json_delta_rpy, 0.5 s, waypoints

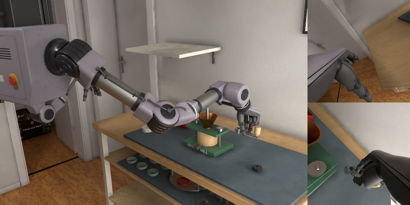R 551 -626 114, -1 -5 -100, 100 -9 -1, 11, tips 15 35 124, 22 60 125, 5 61 125, -12 43 55, -28 40 51. L 555 281 150, 0 0 -100, -100 0 0, 96, tips 15 12 123, 26 -105 124, 5 -106 125, -16 -106 122, -40 -102 103. Base. Camera -636 -1012 641, 77 55 -30, 57 -82 -5

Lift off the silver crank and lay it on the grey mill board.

{"right": {"position": {"x": 3.0, "y": -14.9, "z": -82.4}, "rotation": {"roll": -0.9, "pitch": -0.1, "yaw": 0.3}, "grip": 0.00, "thumb": {"thumb_x": 2.1, "thumb_y": 19.7, "thumb_z": -7.3}, "index": {"index_x": -1.0, "index_y": -10.0, "index_z": -3.3}, "middle": {"middle_x": 0.0, "middle_y": -9.2, "middle_z": -4.0}, "ring": {"ring_x": 0.1, "ring_y": 0.0, "ring_z": -0.1}, "little": {"little_x": 0.2, "little_y": 0.1, "little_z": -0.1}}, "left": {"position": {"x": 0.1, "y": 0.0, "z": 0.0}}}
